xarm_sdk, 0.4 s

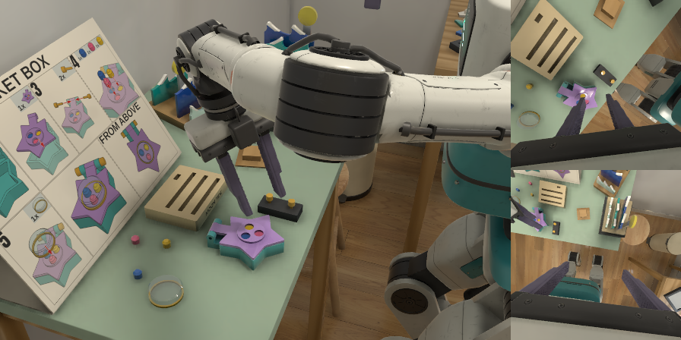R 292 -87 325, 0 0 -100, 0 -100 0, 128. L 400 218 82, -27 -8 -96, -67 -70 25, 50. Base. Camera 196 850 630, 26 -76 -60, -95 -32 -1
right.set_servo_cartesian([291.9, -86.7, 324.8, -179.9, 0.0, -0.1])
right.set_gripper_position(850)
left.set_servo_cartesian([400.1, 218.0, 81.7, 165.6, 7.9, -46.0])
left.set_gripper_position(329)
base.move(0.0, 0.0, 0.0)

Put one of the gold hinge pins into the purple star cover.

right.set_servo_cartesian([292.0, -86.6, 325.1, -179.9, 0.1, -0.1])
left.set_servo_cartesian([392.3, 191.3, 84.8, 161.5, 25.9, -20.7])
left.set_gripper_position(178)
base.move(-0.2, 0.0, 0.0)
